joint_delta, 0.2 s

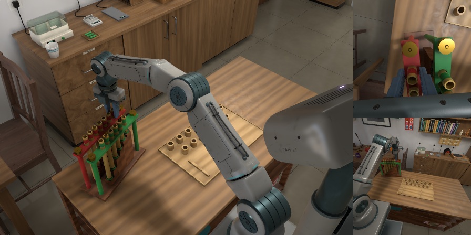R joints 11 51 21 56 -17 75 -97, 722 -15 242, 0 0 -100, -97 -25 0, 27. Torso joints 596. Base. Camera -96 516 1119, 49 -53 -69, -74 -68 0

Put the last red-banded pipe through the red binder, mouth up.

R498484503475504539496540 B500500500
